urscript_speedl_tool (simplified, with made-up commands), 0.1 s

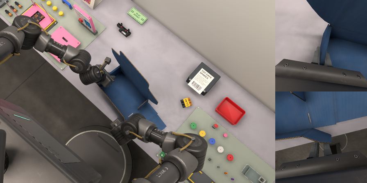R -87 1189 133, -8 98 20, 63 20 -75, 14. L -143 1197 406, 34 89 29, 64 0 -77, 9. Base. Camera 1222, -1 97 26, 100 1 0

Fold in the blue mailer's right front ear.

right: speedl(in_tool([0.166, 0.061, 0.012, 0.00, 0.20, -0.09]), a=5)
right: rq_move(222)
left: speedl(in_tool([0.000, 0.000, 0.000, 0.00, 0.00, 0.00]), a=5)
left: rq_move(245)
set_base([0.000, 0.000, 0.00])
